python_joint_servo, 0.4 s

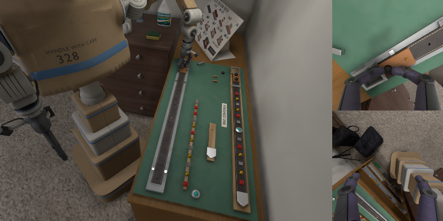R joints 129 35 -116 130 -68 21 3, 308 -236 214, 0 1 -100, -100 1 0, 126, tips 0 -74 146, 0 74 147. L joints 57 110 -94 119 -53 -7 -166, 120 555 35, -1 0 -100, 14 -99 0, 13, tips 0 16 129, 0 -13 130. Torso joints 514. Base. Camera 772 -194 757, -47 45 -76, 65 76 4
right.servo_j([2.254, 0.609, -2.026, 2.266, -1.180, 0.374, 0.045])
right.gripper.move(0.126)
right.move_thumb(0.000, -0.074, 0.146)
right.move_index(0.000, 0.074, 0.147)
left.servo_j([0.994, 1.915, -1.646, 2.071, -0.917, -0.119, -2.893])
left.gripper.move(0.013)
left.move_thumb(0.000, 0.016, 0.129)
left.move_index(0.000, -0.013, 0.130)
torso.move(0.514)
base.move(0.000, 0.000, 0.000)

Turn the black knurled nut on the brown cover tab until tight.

left.servo_j([1.000, 1.921, -1.646, 2.076, -0.921, -0.119, -2.552])
left.gripper.move(0.018)
left.move_thumb(0.000, 0.020, 0.129)
left.move_index(0.000, -0.017, 0.131)
